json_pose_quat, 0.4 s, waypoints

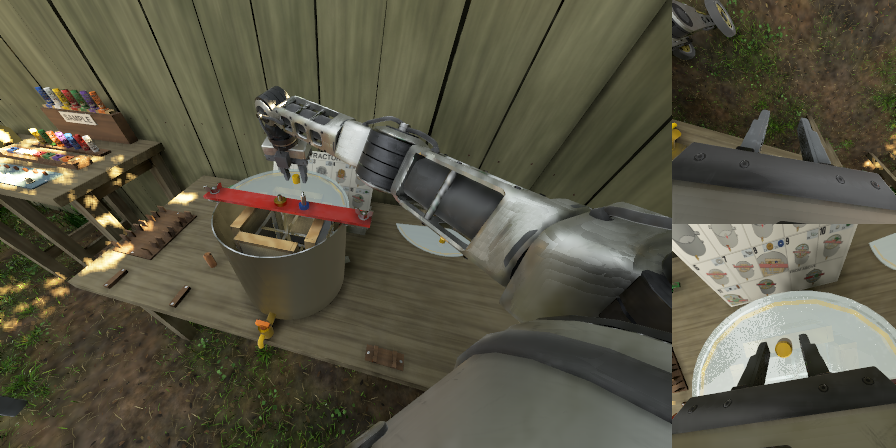R 659 -199 322, 20 -17 -97, -67 -74 0, 42. L 425 422 200, -1 0 -100, 59 81 0, 40. Base. Head -28 44. Camera 112 -39 671, 64 -34 -69, -47 -88 0
{"right": {"position": [0.659, -0.199, 0.322], "rotation": [0.046, 0.924, -0.359, 0.124], "gripper": 0.042}, "left": {"position": [0.425, 0.422, 0.200], "rotation": [0.003, -0.308, -0.951, 0.000], "gripper": 0.040}, "base": [0.000, 0.000, 0.000], "head": [-0.490, 0.767]}

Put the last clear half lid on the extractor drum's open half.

{"right": {"position": [0.658, -0.199, 0.333], "rotation": [0.047, 0.922, -0.363, 0.125]}, "left": {"rotation": [0.003, -0.309, -0.951, -0.001]}}
